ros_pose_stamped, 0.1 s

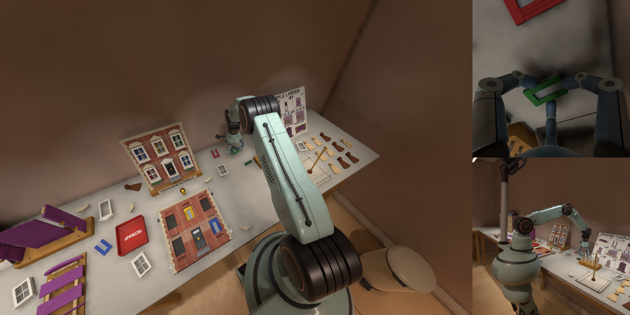R 620 -134 13, 1 0 -100, 58 -82 0, 41, tips 0 -31 133, 23 13 132, -24 14 132. Base. Camera 35 173 745, 55 -31 -78, -49 -87 0
pose: {position: {x: 0.6198, y: -0.1335, z: 0.0128}, orientation: {x: -0.953, y: -0.302, z: -0.003, w: 0.000}}
gripper: {position: 0.0405}
thumb: {thumb_x: 0.0000, thumb_y: -0.0306, thumb_z: 0.1326}
index: {index_x: 0.0232, index_y: 0.0127, index_z: 0.1321}
middle: {middle_x: -0.0242, middle_y: 0.0137, middle_z: 0.1322}
base: {forward: 0.0000, left: 0.0000, turn_left: 0.000}

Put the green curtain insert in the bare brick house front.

pose: {position: {x: 0.6032, y: -0.1139, z: 0.0408}, orientation: {x: -0.918, y: -0.396, z: -0.003, w: 0.001}}
gripper: {position: 0.0255}
thumb: {thumb_x: 0.0000, thumb_y: -0.0280, thumb_z: 0.1320}
index: {index_x: 0.0203, index_y: 0.0113, index_z: 0.1308}
middle: {middle_x: -0.0203, middle_y: 0.0117, middle_z: 0.1308}
